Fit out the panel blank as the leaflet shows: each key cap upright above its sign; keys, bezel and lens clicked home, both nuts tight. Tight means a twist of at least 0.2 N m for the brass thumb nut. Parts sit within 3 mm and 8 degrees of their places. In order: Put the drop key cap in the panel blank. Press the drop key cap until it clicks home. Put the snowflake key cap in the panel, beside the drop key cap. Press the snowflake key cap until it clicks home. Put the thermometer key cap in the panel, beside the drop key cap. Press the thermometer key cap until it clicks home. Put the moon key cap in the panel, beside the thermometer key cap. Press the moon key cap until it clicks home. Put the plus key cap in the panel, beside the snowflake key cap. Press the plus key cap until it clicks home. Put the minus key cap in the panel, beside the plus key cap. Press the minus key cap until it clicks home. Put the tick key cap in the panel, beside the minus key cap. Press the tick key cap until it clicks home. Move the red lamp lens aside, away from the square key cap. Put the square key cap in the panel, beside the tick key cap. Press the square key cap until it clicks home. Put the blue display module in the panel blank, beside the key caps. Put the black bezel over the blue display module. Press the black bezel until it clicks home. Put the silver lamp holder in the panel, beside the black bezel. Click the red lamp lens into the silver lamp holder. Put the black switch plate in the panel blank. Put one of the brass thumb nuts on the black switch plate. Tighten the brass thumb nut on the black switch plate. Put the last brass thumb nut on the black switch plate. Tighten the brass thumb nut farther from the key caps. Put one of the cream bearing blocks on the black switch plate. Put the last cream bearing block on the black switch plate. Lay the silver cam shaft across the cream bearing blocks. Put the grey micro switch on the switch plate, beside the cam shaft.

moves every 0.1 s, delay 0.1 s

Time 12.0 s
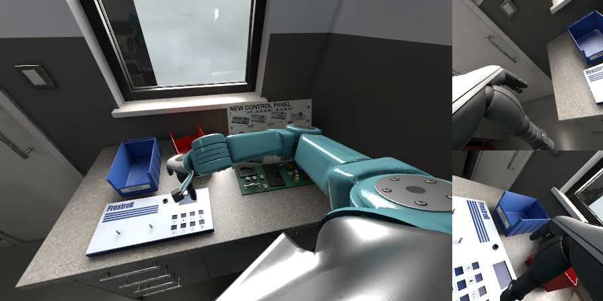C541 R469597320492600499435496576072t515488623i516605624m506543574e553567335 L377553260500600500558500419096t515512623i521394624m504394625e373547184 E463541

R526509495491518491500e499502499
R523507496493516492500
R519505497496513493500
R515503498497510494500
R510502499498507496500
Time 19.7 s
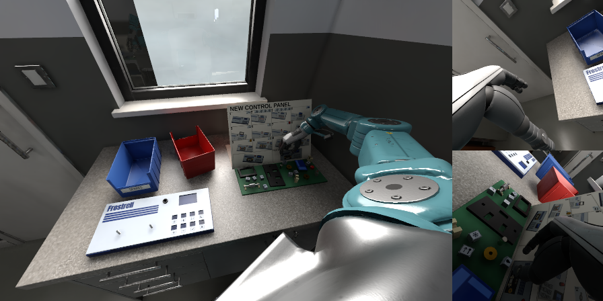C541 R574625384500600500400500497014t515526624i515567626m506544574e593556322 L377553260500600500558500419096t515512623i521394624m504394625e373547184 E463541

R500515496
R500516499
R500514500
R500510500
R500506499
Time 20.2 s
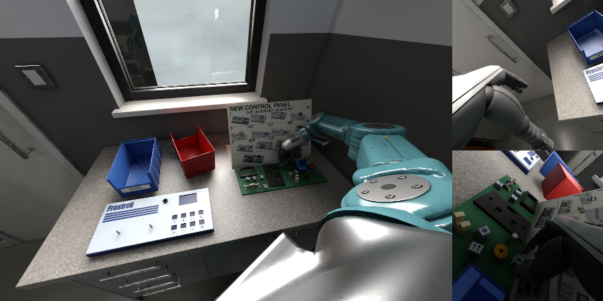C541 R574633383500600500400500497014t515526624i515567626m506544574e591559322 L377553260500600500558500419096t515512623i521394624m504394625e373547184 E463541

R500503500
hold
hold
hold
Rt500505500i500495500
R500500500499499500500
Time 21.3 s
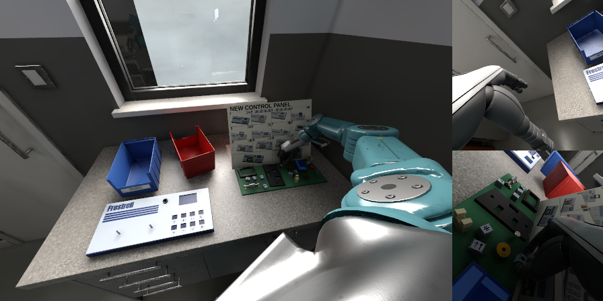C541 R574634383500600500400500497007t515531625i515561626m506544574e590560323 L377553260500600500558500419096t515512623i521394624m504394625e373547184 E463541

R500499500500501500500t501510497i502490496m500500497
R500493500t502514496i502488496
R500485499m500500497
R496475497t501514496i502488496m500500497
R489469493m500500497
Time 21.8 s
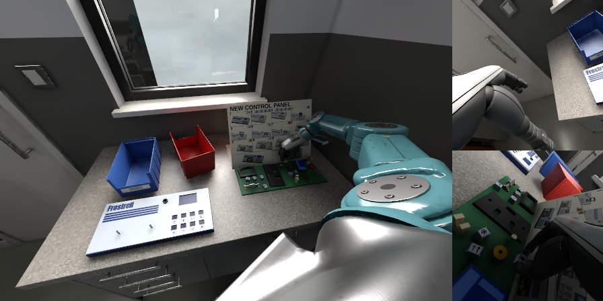C541 R573628382500600500400501498005t515532624i516559625m506544571e594556321 L377553260500600500558500419096t515512623i521394624m504394625e373547184 E463541

R473472484500499500500m500500497
R457480473m500500497
R447488466500498501500
R444495464499498501500m500500497
R443499465499498501500
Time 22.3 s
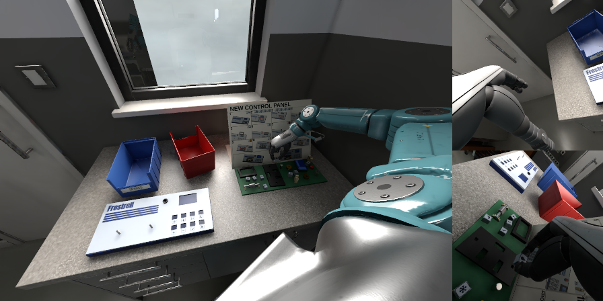C541 R551618369501600500400501495005t515532624i516560625m506544567e603544314 L377553260500600500558500419096t515512623i521394624m504394625e373547184 E463541

R443500465500498501500
R443500464500498501500t502513496m500500497
R443500464500497501500
R443500465e486516512
R444500465500498501500e481517515
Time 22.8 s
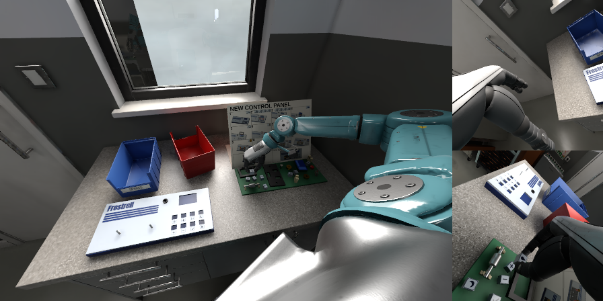C541 R524618353501600500400501491005t515532624i516560625m507544563e601547316 L377553260500600500558500419096t515512623i521394624m504394625e373547184 E463541

R444499465499497501500
R443499465
R443500465500498500500
R444500464500498500500
R444500464500498500500
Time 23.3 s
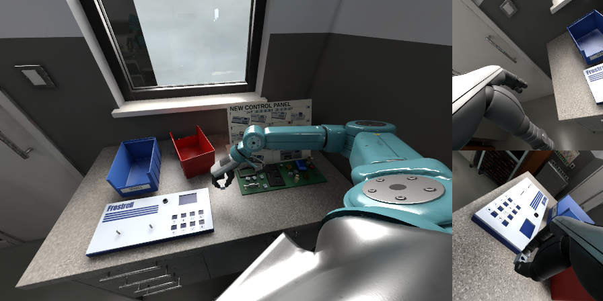C541 R490618333501600500401501487005t515532624i516560625m507544563e583561326 L377553260500600500558500419096t515512623i521394624m504394625e373547184 E463541

R445502465
R447505467500499501500
R452509470500498501500e452521505
R464516477
R477520485
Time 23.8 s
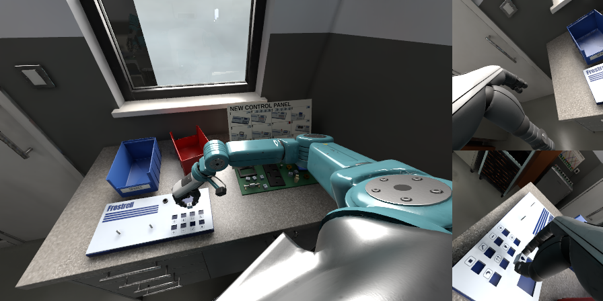C541 R464622317501600500401501484005t515532624i516560625m507544563e559574331 L377553260500600500558500419096t515512623i521394624m504394625e373547184 E463541

R489514493
R497505498
hold
hold
hold
R500501500
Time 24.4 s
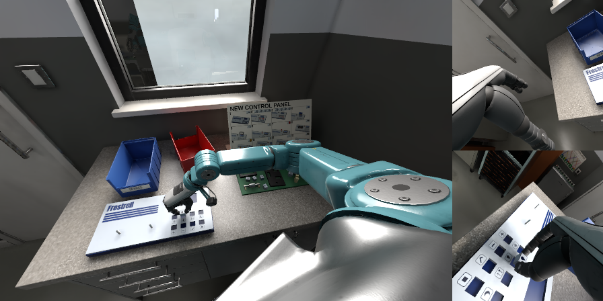C541 R461626315500600500401500484005t515532624i516560625m507544563e556576330 L377553260500600500558500419096t515512623i521394624m504394625e373547184 E463541

R500504500499500501500
R500506500498500502500
R500506501
R500505501
R500505500
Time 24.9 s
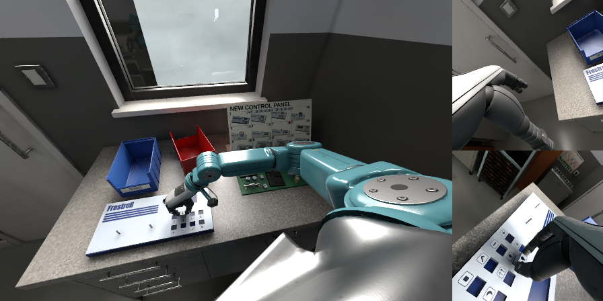C541 R461628315498600498401498484005t515532624i516560625m507544563e556577329 L377553260500600500558500419096t515512623i521394624m504394625e373547184 E463541

hold
hold
Ri501489496m500501500
R500501500t501506498i501494498
Rt500499500i501500500m500499500
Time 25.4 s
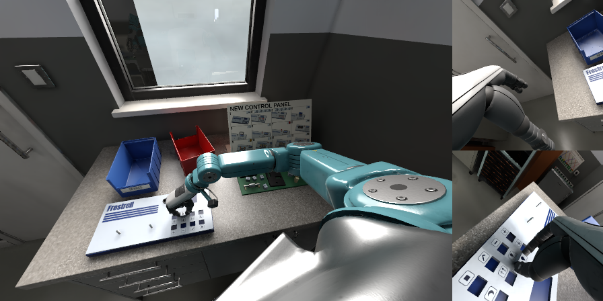C541 R461629315498600498401498484005t515532624i516560625m507545563e557578329 L377553260500600500558500419096t515512623i521394624m504394625e373547184 E463541

Ri500501500m500499500
R500500500t500498500i500501500
R500499500t500498500i499502500
R500498500t500496500i500503500
R500494500t500496500i500505500m500501504
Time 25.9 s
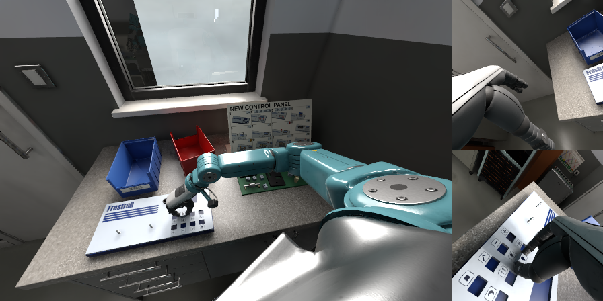C541 R461629315498600498401498484009t515529624i516562626m507544563e557578329 L377553260500600500558500419096t515512623i521394624m504394625e373547184 E463541

R501490500t500497500i500504500m500499504
R505490501500500499500i499503500m500499509
R510493503501500499500m500499506
R512497503501500499500
R512501503501500499500m500500502
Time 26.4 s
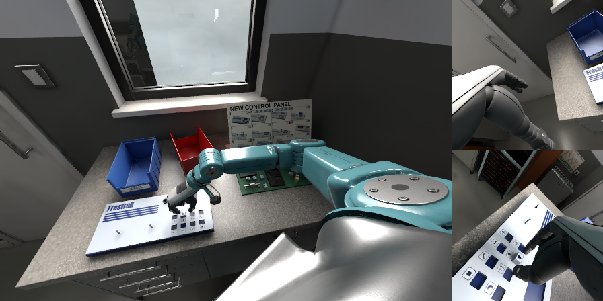C541 R464625316499600499401499484014t515526624i515567626m507543571e558576330 L377553260500600500558500419096t515512623i521394624m504394625e373547184 E463541

R508504502m500500502
R502507501
R500508500m500501502
R501508500
hold
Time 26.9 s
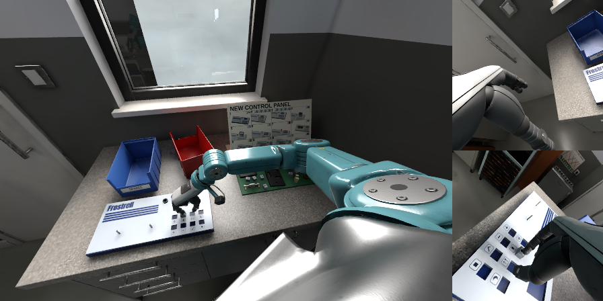C541 R466627317499600500401499484013t515526624i515566625m507543574e561576330 L377553260500600500558500419096t515512623i521394624m504394625e373547184 E463541

R501507500
hold
Ri500503501
Ri500504501
R502503500i500501500
R502497500t500504499i500497499m499500499
R507490503500498498500t501509498i501492498m500500497
R516482507500496499500t501512497i501488497
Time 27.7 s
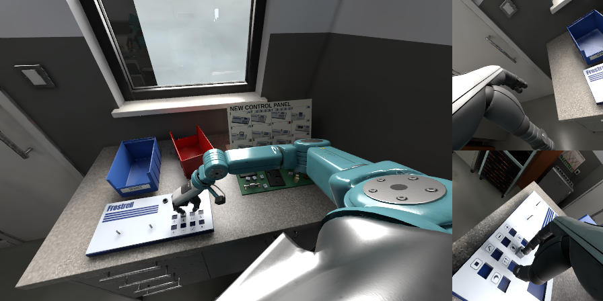C541 R467625317500600500401500483009t515529623i516563624m506544573e562574330 L377553260500600500558500419096t515512623i521394624m504394625e373547184 E463541

R529483514500493500500t501510498i501491498m500500497
R542488520500489500500t499495502i499506502m500500503
R551494524500486500500t499492503m500500502
R555498525500484500500
R557499526500482500500m500500501
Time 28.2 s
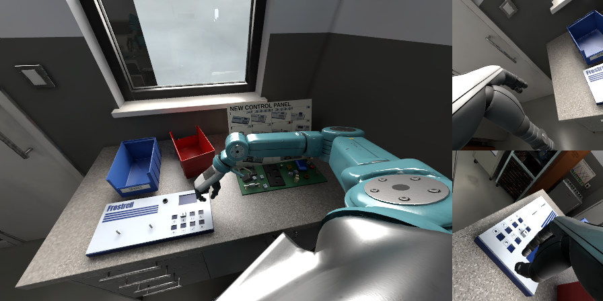C541 R487619325500600500406500466008t515530624i515563625m507544573e577565329 L377553260500600500558500419096t515512623i521394624m504394625e373547184 E463541

R557500527500481499500
R557501527499480499500
R557501527499479499500
R557501527500479499500
R557500527500479499500
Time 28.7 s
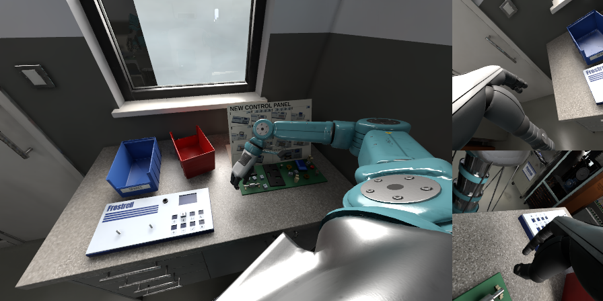C541 R520619340500600500426500432011t515529625i515565625m507544574e593554322 L377553260500600500558500419096t515512623i521394624m504394625e373547184 E463541

R557501526500479499500
R557501526500479499500
R558501527500480499500
R558501527500481499500e498497502
R556502526500483499500
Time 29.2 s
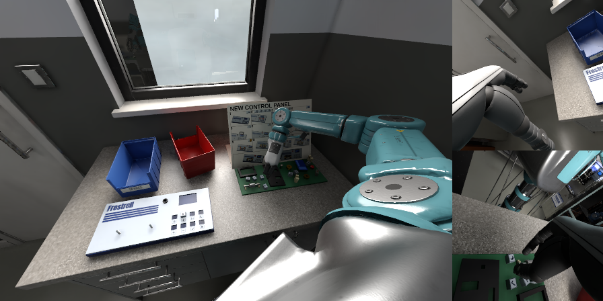C541 R548619352499600500453500412011t515529625i515565625m507544574e595552321 L377553260500600500558500419096t515512623i521394624m504394625e373547184 E463541

R553503524500486498500
R545507520500489498500
R535511516500491498500
R522511510500494498500
R510506504
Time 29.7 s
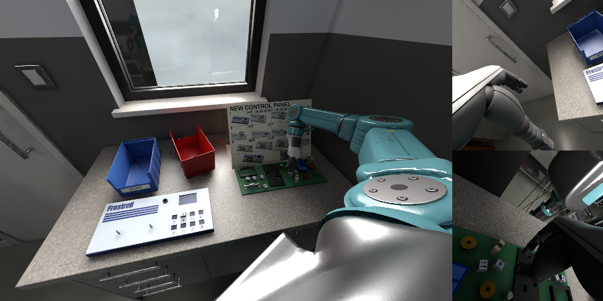C541 R571622362499600500472499404011t515529625i515565625m507544574e592554323 L377553260500600500558500419096t515512623i521394624m504394625e373547184 E463541

hold
R500501500
R500501500
hold
hold
R503505499
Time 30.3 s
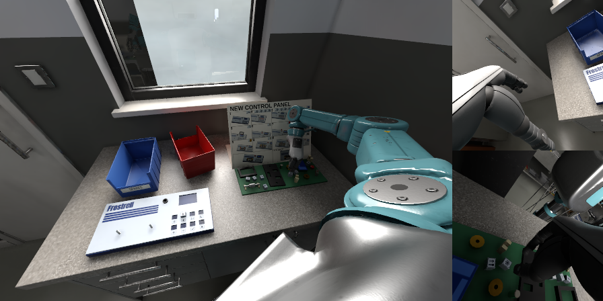C541 R572623363500600500473500404011t515529625i515565625m507544574e591555323 L377553260500600500558500419096t515512623i521394624m504394625e373547184 E463541

R506510499500499500500
R506514499
R503515499
R501515499
R500514500
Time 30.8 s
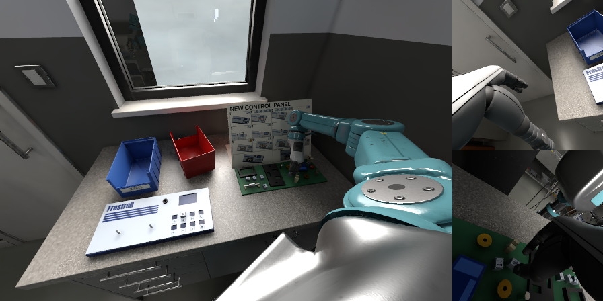C541 R574628362500600500474500403011t515529625i515565625m507544574e590557323 L377553260500600500558500419096t515512623i521394624m504394625e373547184 E463541

R501510500
R500507500
hold
hold
hold
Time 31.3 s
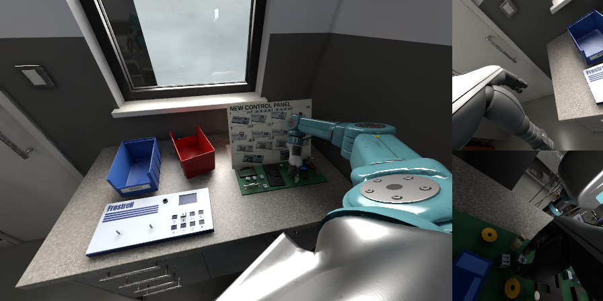C541 R574633362500600500474500403011t515529625i515565625m507544574e588559324 L377553260500600500558500419096t515512623i521394624m504394625e373547184 E463541

R500500500500499500500t500507500i500496500
hold
Ri500495500
Rt500506500i500495500
Rt501504499i501497499
Rt501509497i501492497m500500498
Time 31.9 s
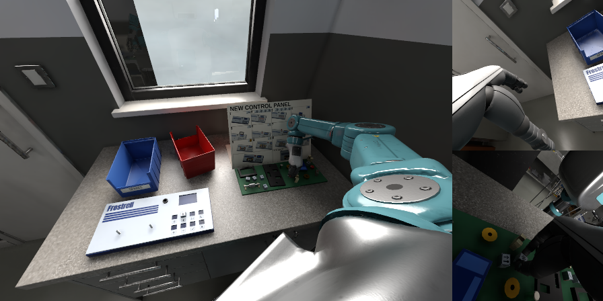C541 R574633362500600500475500403004t515534625i515561626m507544574e588559324 L377553260500600500558500419096t515512623i521394624m504394625e373547184 E463541

Rt501514495i502488496m500500497
R500499500i502488496
R500493500i502487496m500500497
R500485500m500500497
R496475499m500500497
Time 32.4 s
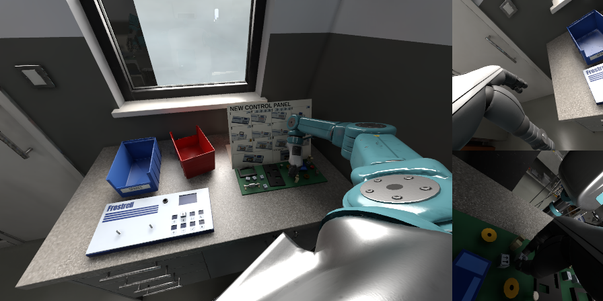C541 R574631362500600500475500403002t515535624i516560625m507544571e589558324 L377553260500600500558500419096t515512623i521394624m504394625e373547184 E463541

R489468495
R472472488500498500500t502513495i502488496m500500497
R454480480500496500500
R444489476500495500500
R440495474499495501500m500500497e490503507
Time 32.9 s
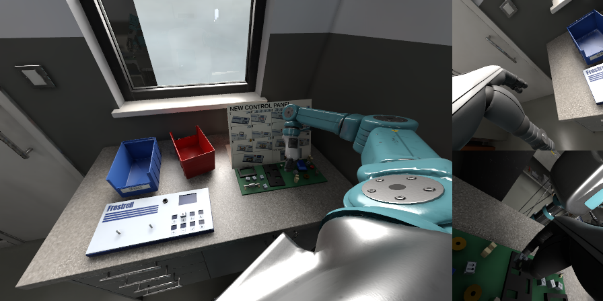C541 R560618356501600501479501402002t515535624i516560625m507544567e592553322 L377553260500600500558500419096t515512623i521394624m504394625e373547184 E463541

R438499474499494501500
R438500474499494501500
R438500474499494501500t501513496m500501498
R439500474500493501500
R439500474500493501500
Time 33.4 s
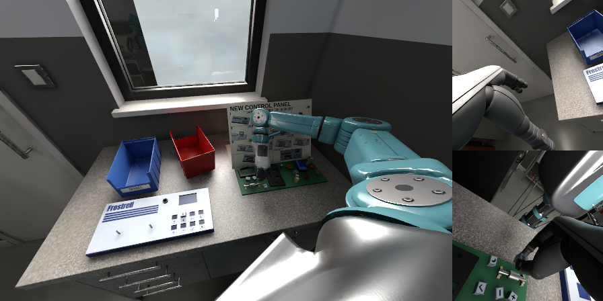C541 R531618344501600500489500401002t515535624i516560625m507544564e583558327 L377553260500600500558500419096t515512623i521394624m504394625e373547184 E463541

R439501474500493500500e456515513
R439500473499493500500e451513511
R439500474500493501500e448512508
R439500474500493501500
R440500474500494500500
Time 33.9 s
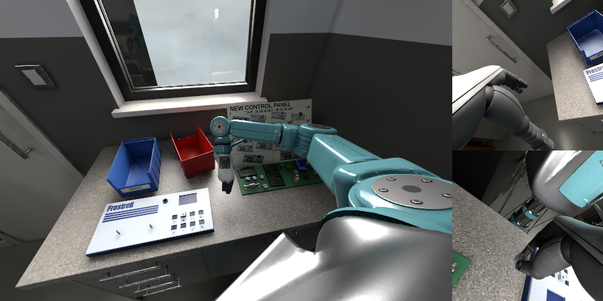C541 R494618330500600500504500400002t515535624i516560625m507545563e553568334 L377553260500600500558500419096t515512623i521394624m504394625e373547184 E463541

R439500474500494500500
R440502474500494501500
R443505475500495501500
R448509478500496501500
R461516483501497501500
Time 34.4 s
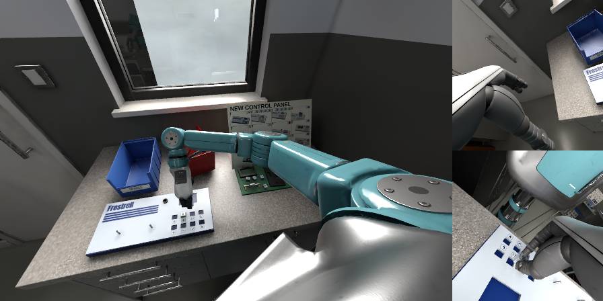C541 R466619318501600500513500401002t515535624i516560625m507545563e527570331 L377553260500600500558500419096t515512623i521394624m504394625e373547184 E463541

R476520489501498501500e474502487
R489515496
hold
R500501500
hold
